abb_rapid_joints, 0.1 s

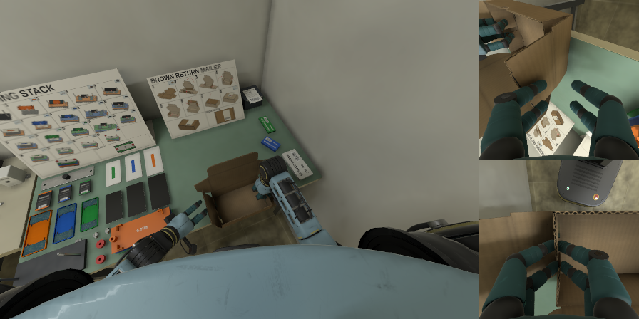R joints -7 1 -18 103 -1 -96 -87, 353 -138 891, 1 0 -100, -26 97 0, 0, tips 19 -10 128, 19 3 126, -19 6 128, -19 -6 128. L joints -43 39 -23 129 -3 -25 -14, 295 125 951, 63 -43 -65, -19 72 -66, 35, tips 18 25 131, 19 -25 131, -19 -25 131, -19 25 131. Torso joints 894. Base. Head -7 59. Camera 117 -7 1579, 51 -6 -86, -12 -99 0
T_ROB_R: MoveAbsJ [-7.3,1.4,-18.0,103.5,-0.9,-95.8,-86.9], vmax, fine, tool0;
T_ROB_R: g_MoveTo 0.0;
T_ROB_R: Set_thumb [19.0,-9.6,127.8];
T_ROB_R: Set_index [18.6,3.0,126.4];
T_ROB_R: Set_middle [-18.6,6.4,127.9];
T_ROB_R: Set_ring [-18.6,-6.0,127.8];
T_ROB_L: MoveAbsJ [-43.4,39.3,-22.7,128.8,-3.0,-24.7,-13.8], vmax, fine, tool0;
T_ROB_L: g_MoveTo 34.7;
T_ROB_L: Set_thumb [18.4,25.5,130.7];
T_ROB_L: Set_index [18.6,-25.5,130.7];
T_ROB_L: Set_middle [-18.6,-25.4,130.8];
T_ROB_L: Set_ring [-18.6,25.1,130.7];
Set_torso [894.0];
Set_base [0.0,0.0,0.0];
Set_head [-6.8,59.0];

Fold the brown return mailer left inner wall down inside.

T_ROB_R: MoveAbsJ [-7.3,1.4,-18.0,102.9,-0.8,-95.3,-87.0], vmax, fine, tool0;
T_ROB_R: Set_thumb [18.7,7.5,118.7];
T_ROB_R: Set_index [18.6,-23.6,106.3];
T_ROB_R: Set_middle [-18.6,-24.5,105.1];
T_ROB_R: Set_ring [-18.6,24.9,104.5];
T_ROB_L: MoveAbsJ [-33.1,34.1,-30.6,126.9,-3.8,-37.9,-17.4], vmax, fine, tool0;
T_ROB_L: g_MoveTo 35.5;
T_ROB_L: Set_thumb [18.4,25.8,130.8];
T_ROB_L: Set_index [18.6,-26.3,131.2];
T_ROB_L: Set_middle [-18.6,-25.7,130.8];
T_ROB_L: Set_ring [-18.6,25.4,130.8];
Set_base [0.0,0.1,0.0];
